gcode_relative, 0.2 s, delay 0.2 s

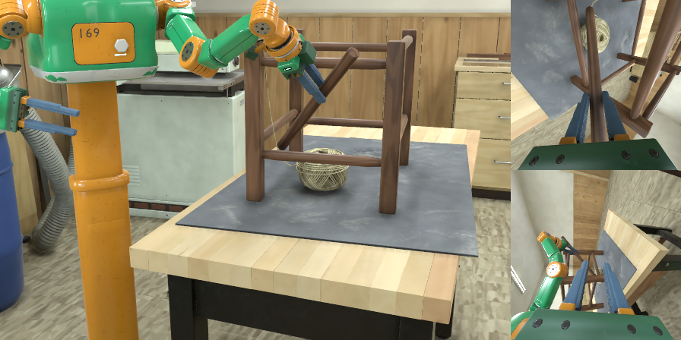R 285 -106 261, 43 87 -23, -10 -21 -97, 28. L 395 397 298, -22 69 -69, -56 49 67, 24. Camera 1485 -257 499, -87 40 -28, 42 91 -1

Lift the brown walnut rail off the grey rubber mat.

T2 G91 G1 X-16.0 Y-3.1 Z-11.7 A0.0 B0.0 C0.0 S0.0
